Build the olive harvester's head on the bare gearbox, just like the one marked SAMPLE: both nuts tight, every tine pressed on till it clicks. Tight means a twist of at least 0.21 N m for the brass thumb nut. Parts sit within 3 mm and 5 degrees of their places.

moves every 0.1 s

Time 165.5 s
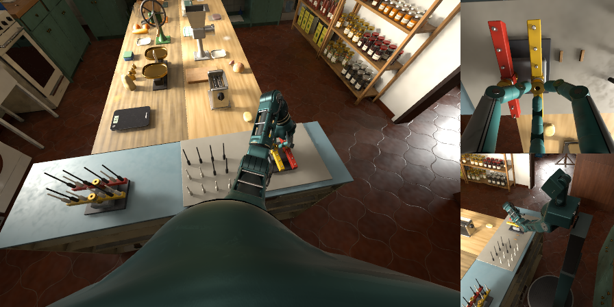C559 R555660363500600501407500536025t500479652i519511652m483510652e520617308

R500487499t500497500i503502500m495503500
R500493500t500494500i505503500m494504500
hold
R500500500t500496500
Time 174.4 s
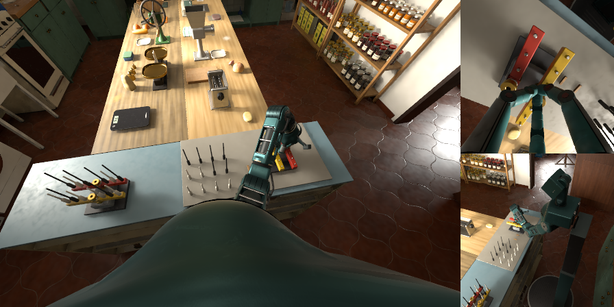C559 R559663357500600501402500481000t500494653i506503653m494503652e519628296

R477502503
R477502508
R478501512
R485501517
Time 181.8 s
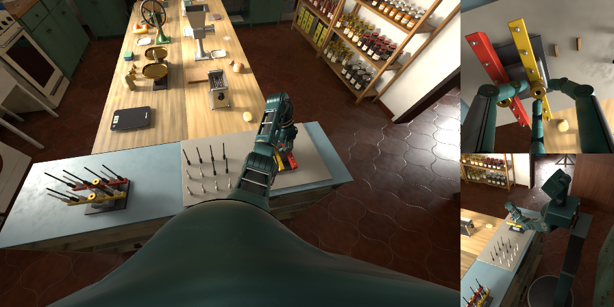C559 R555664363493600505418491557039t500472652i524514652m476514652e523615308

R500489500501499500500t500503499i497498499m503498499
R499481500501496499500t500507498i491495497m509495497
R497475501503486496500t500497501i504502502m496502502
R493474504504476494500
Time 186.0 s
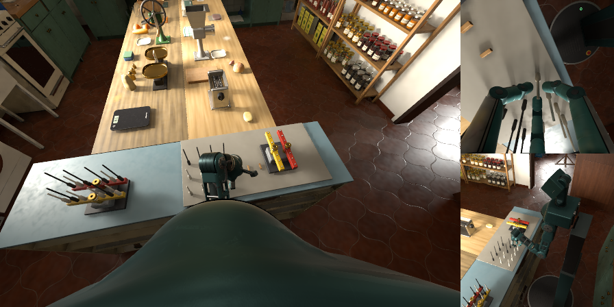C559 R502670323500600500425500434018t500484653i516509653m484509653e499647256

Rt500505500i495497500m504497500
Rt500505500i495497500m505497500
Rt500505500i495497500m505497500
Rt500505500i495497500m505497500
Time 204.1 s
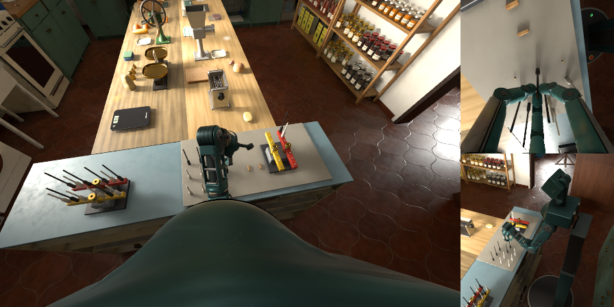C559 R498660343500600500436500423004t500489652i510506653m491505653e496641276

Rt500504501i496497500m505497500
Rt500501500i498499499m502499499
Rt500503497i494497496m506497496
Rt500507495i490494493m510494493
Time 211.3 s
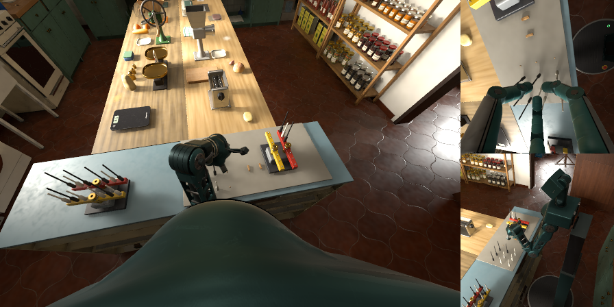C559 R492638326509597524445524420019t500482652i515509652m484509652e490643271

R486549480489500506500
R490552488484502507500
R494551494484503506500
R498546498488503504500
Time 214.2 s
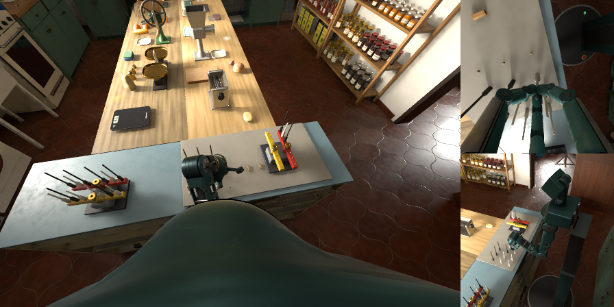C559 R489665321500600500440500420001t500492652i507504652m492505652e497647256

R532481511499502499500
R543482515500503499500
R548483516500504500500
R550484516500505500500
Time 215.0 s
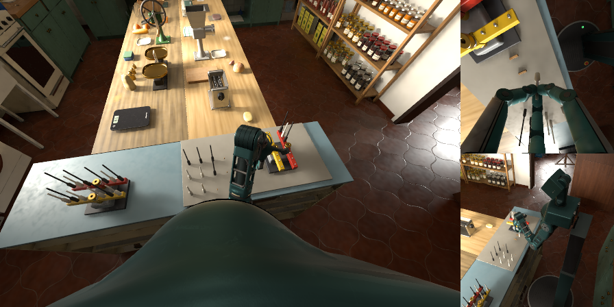C559 R530651334500600499430499429000t500492652i507504652m492505652e507641276

R551485517501505499500
R551485516500505499500
R550486516500505500500
R550486517501505500500
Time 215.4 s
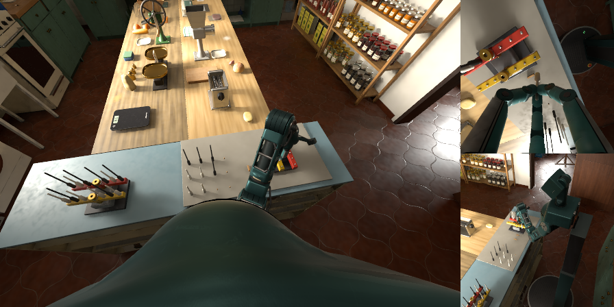C559 R552645342499600499425499434000t500492652i507504652m492505652e518635287

R550487517501505499500
R546489516
R540492513500502499500
R528499509500502499500
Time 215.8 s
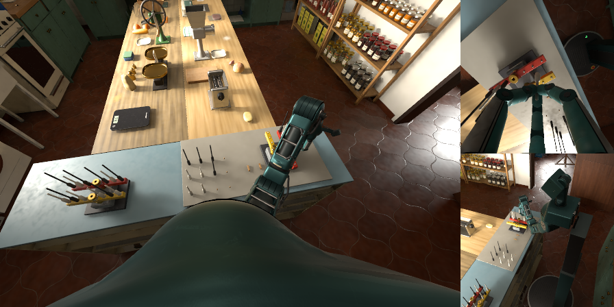C559 R571640348500600499422499438000t500492652i507504652m492505652e530626294

R517506506
R507507503
R501504501
hold
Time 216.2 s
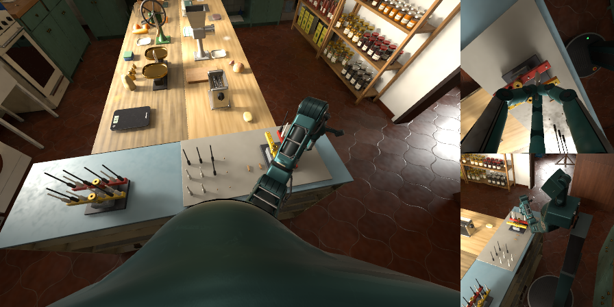C559 R574643349500600499422500438000t500492652i507504652m492505652e532625294

hold
hold
hold
Rt500508496i490494495
hold
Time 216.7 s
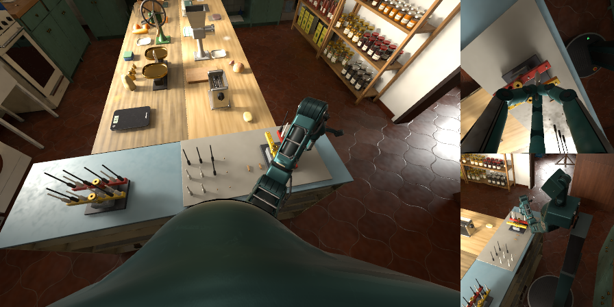C559 R574643349501600500422500438000t500492652i507504652m492505652e531625294

hold
hold
R499506501
R498512501
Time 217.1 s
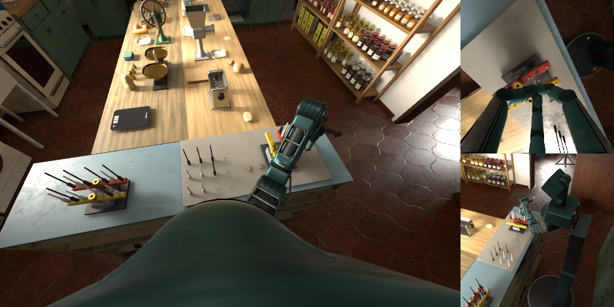C559 R573645349501600499422500438000t500492652i507504653m492505652e531626294

R498510501
R499506501
R500505500
R500507499
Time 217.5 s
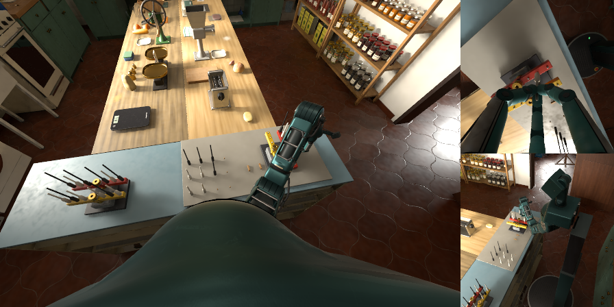C559 R573647350501600500422501438000t500492652i507504653m492505652e530627293

R500509499
R501511500
R501512500
R500512499
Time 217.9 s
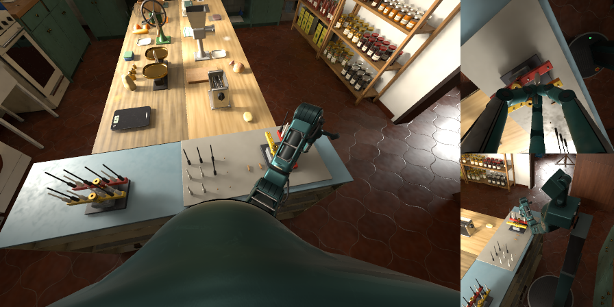C558 R573648350501600500422501438000t500492652i506503652m491505652e530627293

hold
R500506499i492496495m511492493
Rm511492493
Rm511492493
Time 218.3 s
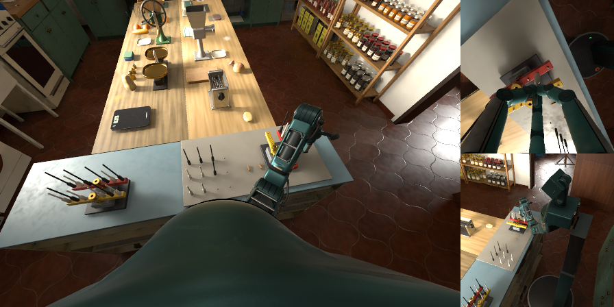C558 R573649350501600500422501438000t500492652i505503652m491505652e530627292

R501505499i493496495m511492493
R501499499m511492493
R501491499m511492493
R501487500i492496496m511491494
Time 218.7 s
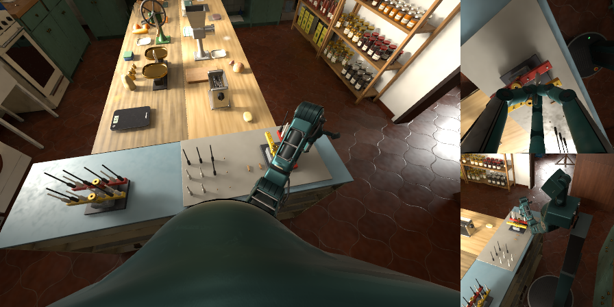C559 R573646349501600500422500438000t500492652i506503652m491505652e530627292

R500486500t499508496i492496496m511491494
R499491500t499508496i492496496m511491493
R500495500t499508496i492496496m511491493
Ri492497495m511491492
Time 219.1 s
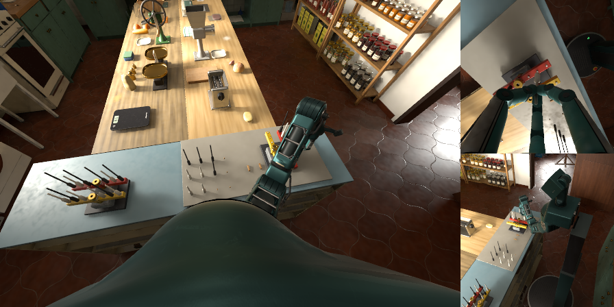C559 R573643350501600500422500438000t500492652i506503652m491505653e531625294

Rt499508495i492497495m511491492
Rt499508495i492497495m511491492
Rt499508496i492497496m511491493
R499501500t499508496i492497496m511491493
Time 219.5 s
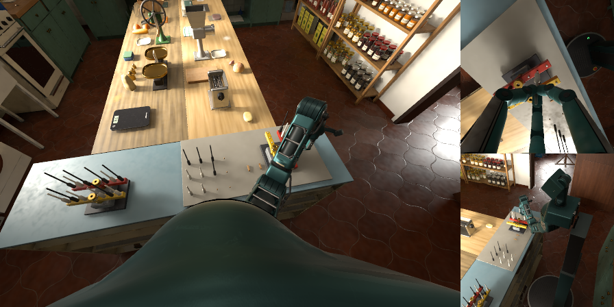C559 R573643350501600500422500438000t500492651i506503652m491505652e531625294

R500507500t499508496i493497496m511491493
R500513499t499508496i492497496m511491493
R500512499t499508496i493497496m511491493
R500507500t499508496i493497496m511491493
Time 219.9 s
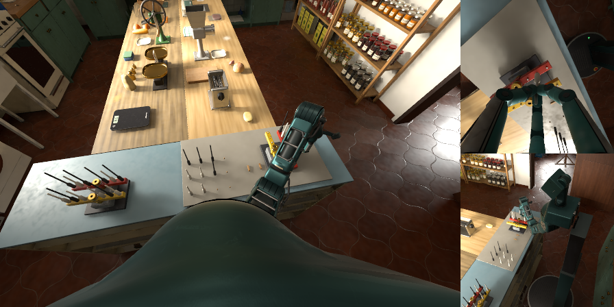C559 R573647349501600499422500438000t500492652i506503652m491505652e530627292

R500504500t499508496i493497496m511491493
R500505500t499508496i493497496m511491493
R500506500t499508496i493498497m511490493
R500506500t499508496i493498497m511490493
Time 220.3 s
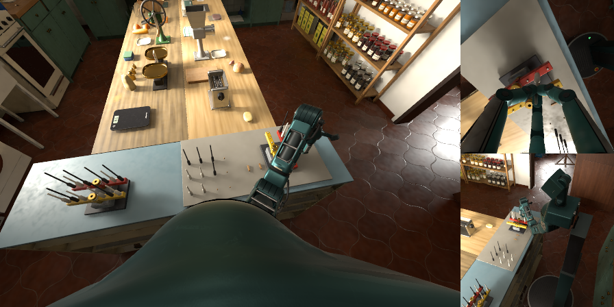C559 R573650349501600500422500438000t500492652i506504652m491505653e530628292

R500505500t499508496i493498497m511490493
R500503500t499508496i493498496m511490492
Rt499508496i493498496m511490492
Rt499508496i493498496m511490492
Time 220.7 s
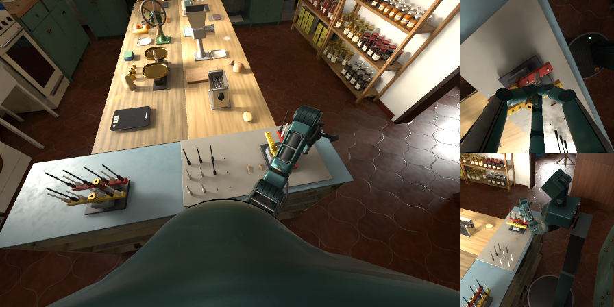C559 R573650349501600500422500438000t500492652i506504652m492505652e529628291

Rt499508496i493498497m511490493
Rt499508496i493498497m511490493
Rt499506497i495498498m508493495
R499500500t500502499i498499499m503497498
R499497500t500499500i501500500m499500500
R499489500t500499500m499501500
R499478500t500499500i502501500m498501500
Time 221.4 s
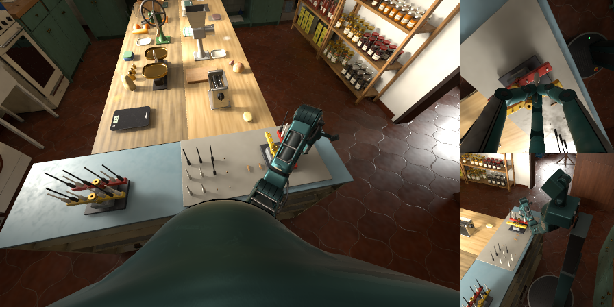C559 R573649349501600499422500438003t500489652i507504653m490506653e530627292

R498466501t500498499i502501499
R495458502t500495499i506504499m495503500
R486454507t500493500i508504500m495503500
R476456512
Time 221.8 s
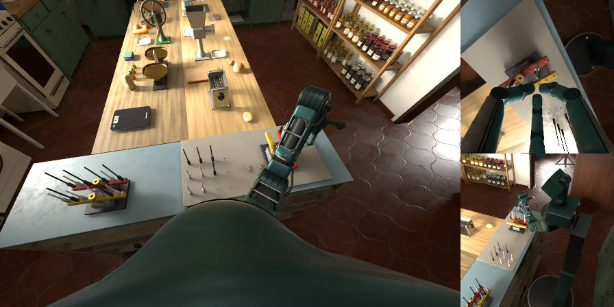C559 R570632351501600500422501438013t500485652i512507652m487508652e532621299

R465467518
R456480522
R451493524
R449502523500501501500
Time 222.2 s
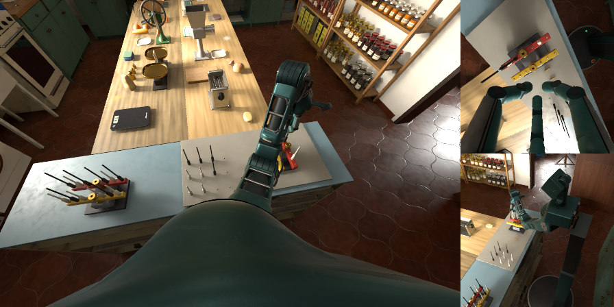C559 R553622359501600500422500438020t500482652i516509653m485509653e524615308

R448506521
R448507517
R446508512
R446508507501499500500
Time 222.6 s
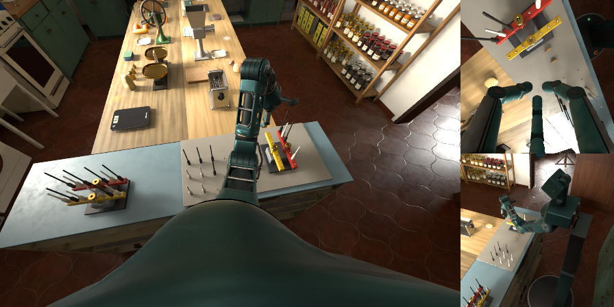C559 R533625366500600500421500439020t500482652i516509653m485509653e510615311

R444508501502499499500
R444508496503499499500
R445508492503499499500
R447510489503498499500
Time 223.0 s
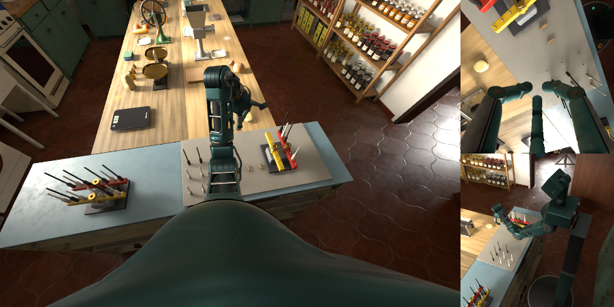C559 R506628366502600504422504438020t500482652i516509653m485509653e495620308

R449515487
R452522488500500501500
R460533490498501502500
R469542493497501502500
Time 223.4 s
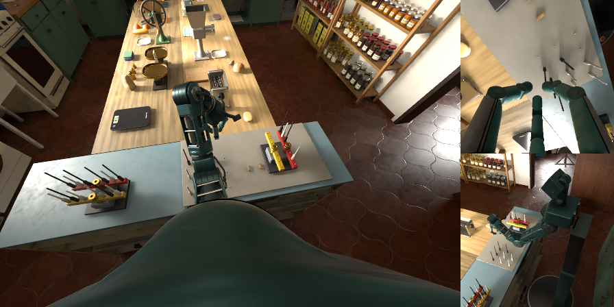C559 R486638361502600505422504437020t500482652i516509653m485509653e485625300

R481545496496501502500
R491543498497501502500
R497535499
R499525500
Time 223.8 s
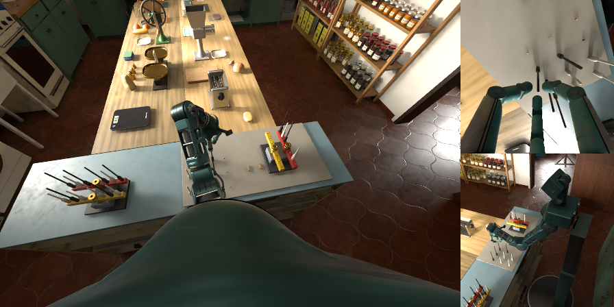C559 R480656359500600500421500438020t500482652i516509653m485509653e485630294

R500514500500500500500
R500506500
hold
hold
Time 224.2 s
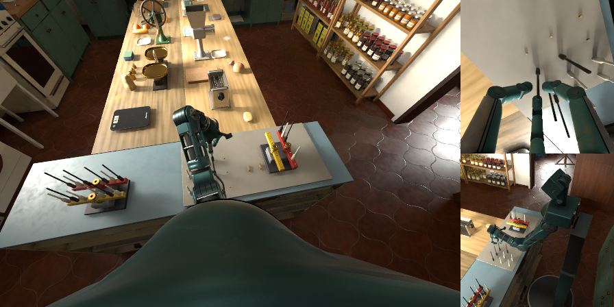C559 R480660360500600500421500438020t500482652i516509653m485509653e485631292

hold
hold
hold
R501500500
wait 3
Rt500505500i495497500m505497500
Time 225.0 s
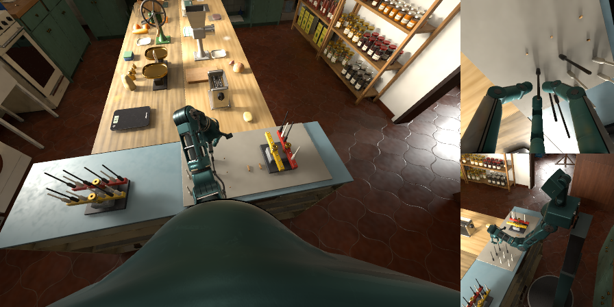C559 R480660360500600500421500438020t500482652i516509653m485509653e485631292

R500499499
hold
Rt500505500i495497500m505497500
Rt500505500i495497500m505497500
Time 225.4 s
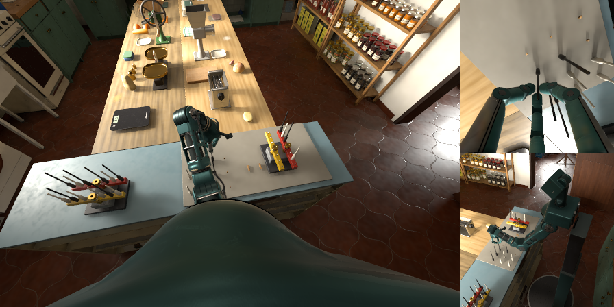C559 R480660359500600500421500438007t500488652i510506653m490506653e485631292

Ri495497500m505497500
Rt500505500i495497499m505497499
Rt500502499i496498498m504498498
Rt500505497i493496495m508496495
Rt500508495i489493492m512493492
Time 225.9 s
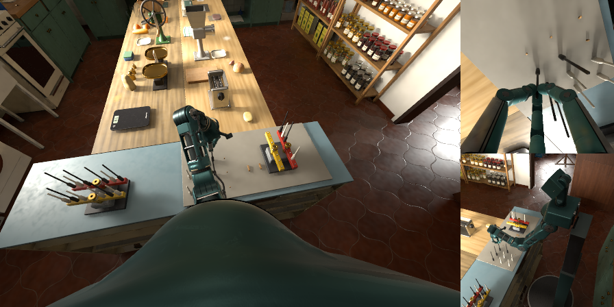C559 R480660359500600500421500438001t500490653i508505653m493504653e485631292

hold
hold
R501492499
R504484498
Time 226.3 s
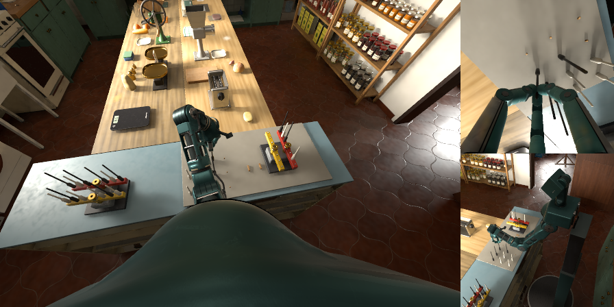C559 R480658359500600500421500438000t500491652i507504652m493504653e485631293

R515480494
R528481488
R539483484
R545485482
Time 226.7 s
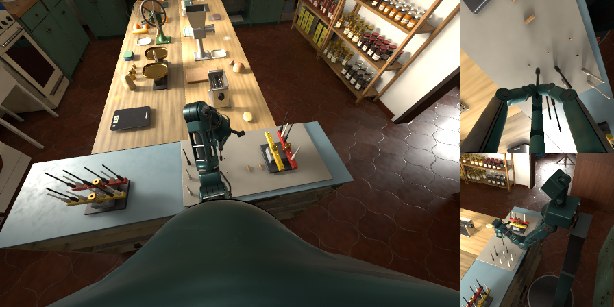C559 R494650354500600501421500438000t500491652i507504652m493504653e490632292

R548486481
R547487482
R548487484
R548487488
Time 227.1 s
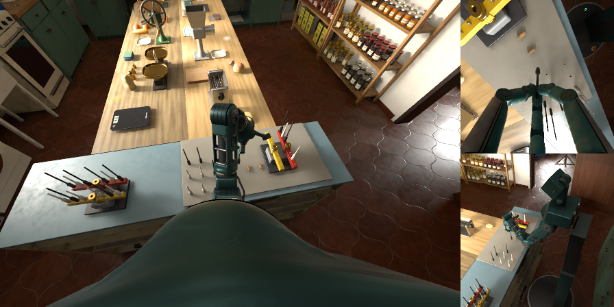C559 R514644347499600501421500438000t500491652i507504652m493504653e500635290

R549486492
R551486497
R551486501
R551487505
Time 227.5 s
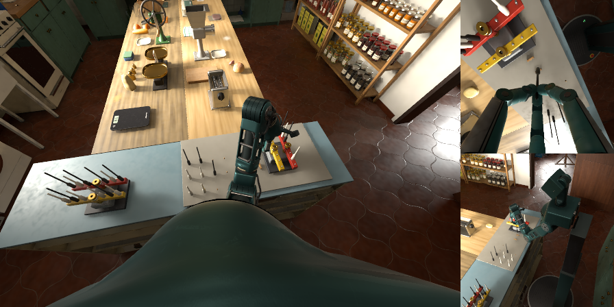C559 R536638346499600500422500438000t500491652i507504652m493504653e511632293

R550487510
R548487513
R548487515t500508495i491493494m510493493
R548488516
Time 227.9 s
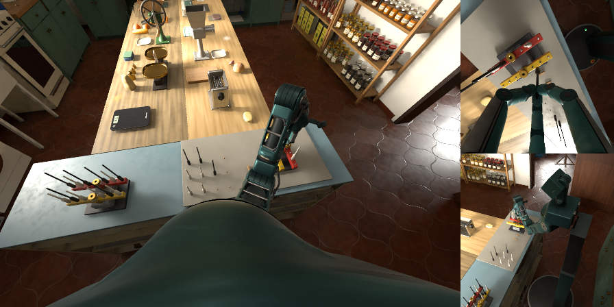C559 R557632351499600500421499438000t500491652i507504652m493504652e524624299

R544491515
R538495513
R526501509
R514506506i491493494m510493493
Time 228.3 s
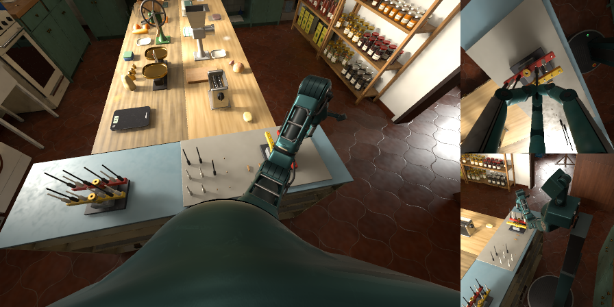C559 R571631356499600500421499438000t500491652i507504652m493504652e533617302

R505507503i491493494m510493493
R501505501i491493494m510493493
Ri491493494m510493494
Ri491493494m510493494
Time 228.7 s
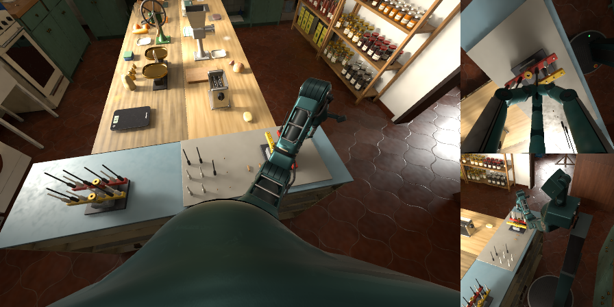C559 R573633357500600500421500438000t500491652i507504652m493504652e534617302

Ri491493494m510493494
Ri491493494m510493493
Ri491493494m510493493
Ri491493494m510493493
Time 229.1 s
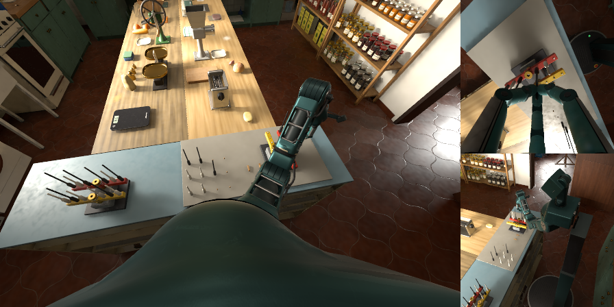C559 R573633357500600500421500438000t500491652i507504652m493504652e533617302

Ri491493494m510493494
R499500499i491493494m510493494
Ri491493494m510493494
Ri491493494m510492493
Ri491493494m510492493
Ri491493494m510492493
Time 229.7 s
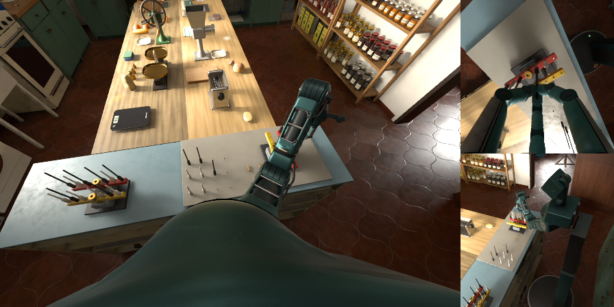C559 R572633357500600500421500438000t500491651i507504652m493504652e533618301

R500502500i491493494m510492493
R498506500i491493494m510492493
R498508500i491493494m510492493
R498506500i491492494m510492493
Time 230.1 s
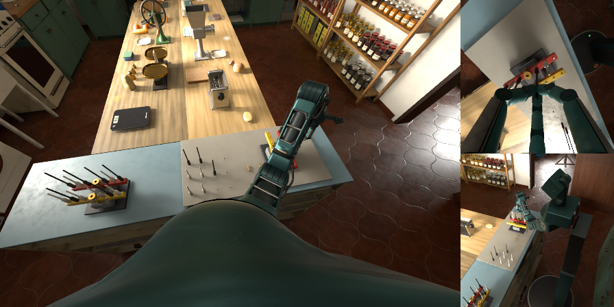C559 R572635357500600500421500438000t500491652i507504652m493504652e532619301

R499504500i491492494m510492494
R500505500i491492494m510492494
R500506500i491492495m509492494
R500506499i492492494m510492493
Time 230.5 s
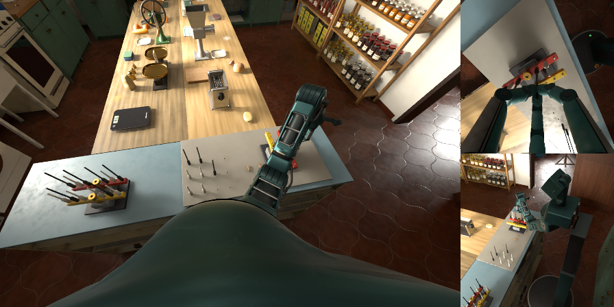C559 R572638357500600500421500438000t500491652i507504652m493504652e532620300

R500505499i491492494m510492493
R500504500i491492494m510492493
Rt500508496i492492494m509492493
R500503500i492492494m509492494
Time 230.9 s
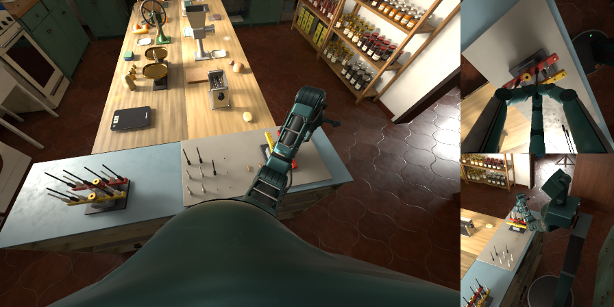C559 R572639357500600501421500438000t500491652i507504652m494504652e532621300

Ri492492494m509492494
Ri492492495m509492494
Ri492492495m509492494
R500501500t500504498i496496497m505496497
R500499500t500501500i499500500m501500500
R500494500t500499500i501500500m499500500
R500485500t500498500i501501500m499501500
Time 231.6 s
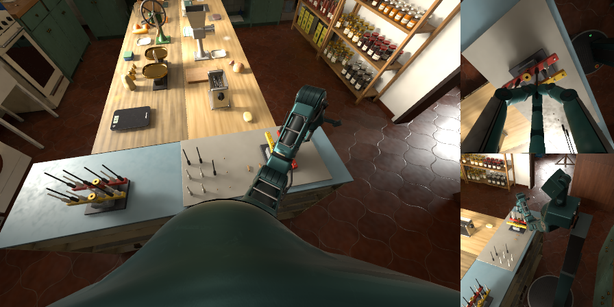C559 R572638356500600500421500438002t500489652i508505653m492504653e532620300

R499473500t500498499i502501499m498501499
R497462500500499499500t500498499i502501499m497501499
R489456502500497499500t500493500i506504500m493504500
R479455504500496500500t500495501m493504501
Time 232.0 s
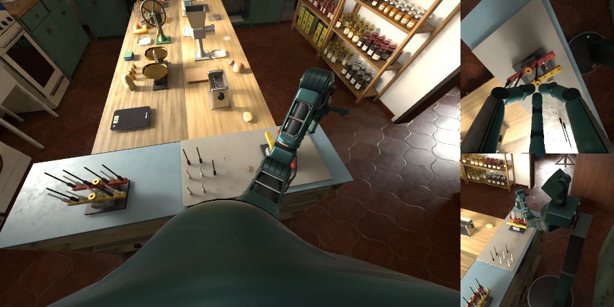C559 R570623357501600501423501437008t500486651i511506652m490506652e534613305

R466465507501496500500t500496501i505503501
R455480509501496499500
R448495509501495498500
R446506508502494498500
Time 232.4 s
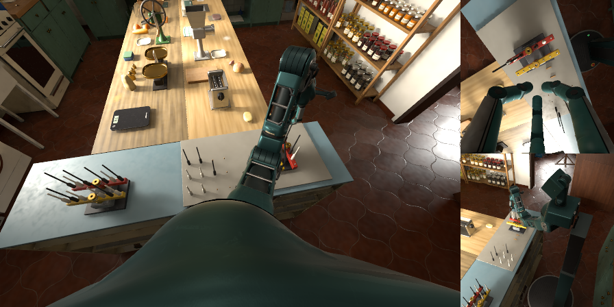C559 R552613360502600503427504432019t500482652i515509652m485509653e525611311

R446512506502494499500
R447514502502494499500
R448515497502494499500
R448515492503493499500
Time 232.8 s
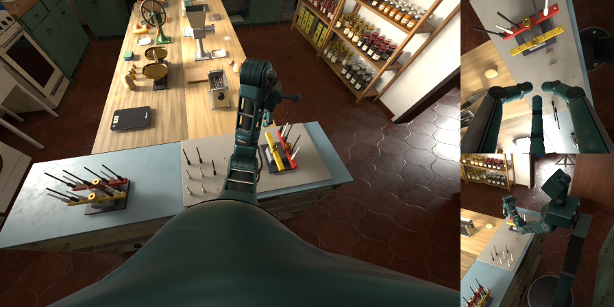C559 R529619361504600507434508426019t500482652i515509653m485509653e510618309

R448515487504493499500
R450515482504493498500
R452515478504493499500
R454516475503494499500
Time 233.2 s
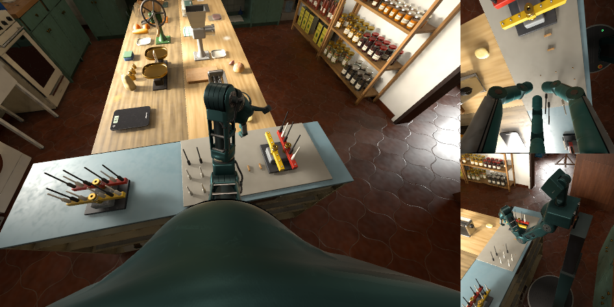C559 R508625354506599514442515420019t500482652i515509653m485509653e497628299

R457520474501494500500
R459525474499494501500
R464532478496496502500
R471541483492498503500
